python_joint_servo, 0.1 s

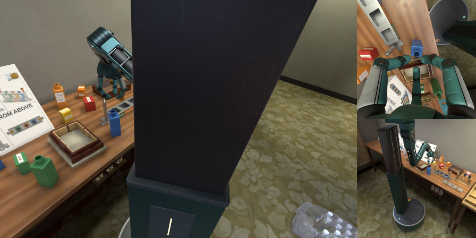R joints -77 7 113 -36 -98 -130, 220 326 209, 1 -2 -100, -97 -26 0, 25, tips 0 -23 151, 18 10 150, -17 10 150. Torso joints 837. Base. Camera -410 5 634, 79 6 -61, 16 -98 12
arm.servo_j([-1.352, 0.125, 1.975, -0.629, -1.715, -2.274])
arm.gripper.move(0.025)
arm.move_thumb(0.000, -0.023, 0.151)
arm.move_index(0.018, 0.010, 0.150)
arm.move_middle(-0.017, 0.010, 0.150)
torso.move(0.837)
base.move(0.000, 0.000, 0.000)

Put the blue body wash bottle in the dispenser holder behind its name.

arm.servo_j([-1.376, 0.097, 1.857, -0.639, -1.634, -2.111])
arm.gripper.move(0.036)
arm.move_thumb(0.000, -0.027, 0.153)
arm.move_index(0.023, 0.013, 0.153)
arm.move_middle(-0.023, 0.013, 0.153)
